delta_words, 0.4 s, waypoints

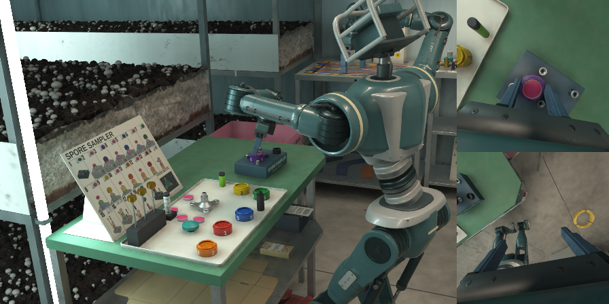R 454 446 2135, 0 100 0, 72 0 70, 110. L 63 702 1978, -31 95 6, 17 0 99, 48. Base. Camera 1653, -2 34 94, 100 6 0

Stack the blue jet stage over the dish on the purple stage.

R right 0 L left 10 up 20 near 30 cw 11 open 2 B500500500
